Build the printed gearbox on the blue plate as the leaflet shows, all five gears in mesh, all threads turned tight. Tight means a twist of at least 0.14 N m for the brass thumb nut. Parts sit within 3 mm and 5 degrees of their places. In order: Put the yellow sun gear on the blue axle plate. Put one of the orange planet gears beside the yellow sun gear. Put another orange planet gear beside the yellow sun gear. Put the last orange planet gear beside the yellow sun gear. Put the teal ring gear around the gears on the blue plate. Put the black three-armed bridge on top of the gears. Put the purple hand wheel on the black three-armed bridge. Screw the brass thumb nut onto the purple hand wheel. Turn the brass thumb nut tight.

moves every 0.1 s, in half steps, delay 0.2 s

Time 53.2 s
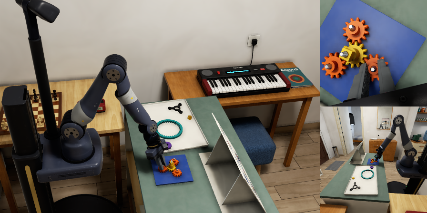C538 R511839570533592480447500415020e457708582

hold
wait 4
R498500501
hold
R500500500
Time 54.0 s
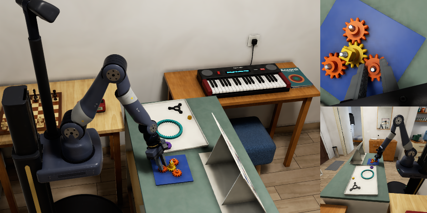C538 R511838570533592480447500415022e457708582

hold
hold
R500482500
R500462500
R498438501
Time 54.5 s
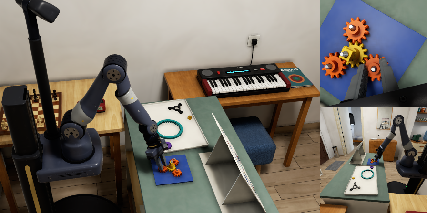C538 R512837570533592480447500415022e456707582

R499426506500498500500
R503440526500492500500
R508468550500484500522
R512490581500476500500
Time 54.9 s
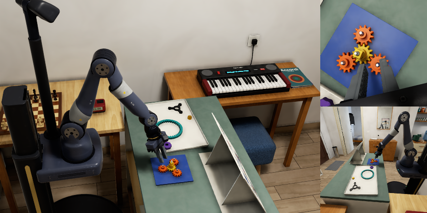C538 R512825571534592480448500414022e447702583

R516504604500468500500
R517510615500466500500
R516510614500466500500
R517508615502466499500
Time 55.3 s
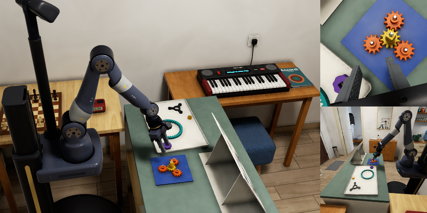C538 R515823590537592486466500406044e444701588

R517512615502464499500
R515526609502466499500
R513540601503470500500
R510546575501478502500
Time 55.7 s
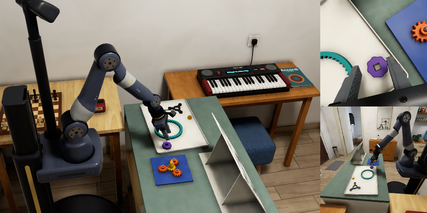C538 R519827618540592497494499400044e450706601

R504540543500486500500
R501524517502492499500
R499508506
hold
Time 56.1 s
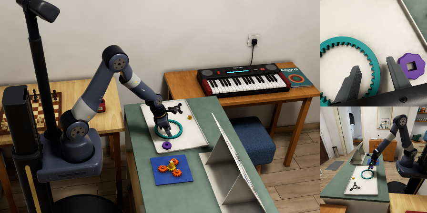C538 R521835629539592501506499400044e455711607

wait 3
R500498497
hold
R500498497
hold
hold
